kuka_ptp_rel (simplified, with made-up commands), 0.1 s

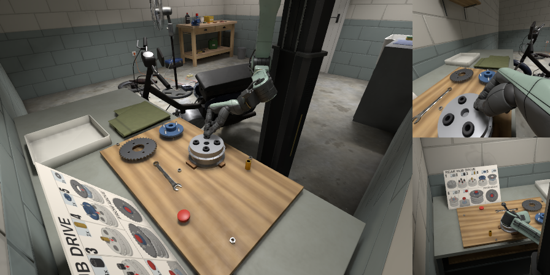R joints -59 -14 110 -54 -88 133, 428 197 104, 60 26 -76, 44 -89 4, 0, tips 25 51 148, 23 63 151, 8 52 78, -13 50 70. Torso joints 747. Base. Camera 668 815 534, -29 -77 -56, -93 36 -2

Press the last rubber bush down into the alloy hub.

PTP_REL {A1 -0.07, A2 -0.08, A3 1.59, A4 0.00, A5 -0.95, A6 -1.13}
SET_thumb({thumb_x -1.3, thumb_y -12.1, thumb_z 5.0})
SET_index({index_x -2.4, index_y 12.5, index_z 6.0})
SET_middle({middle_x 0.0, middle_y -0.4, middle_z 2.8})
SET_ring({ring_x 0.0, ring_y 0.1, ring_z 2.3})
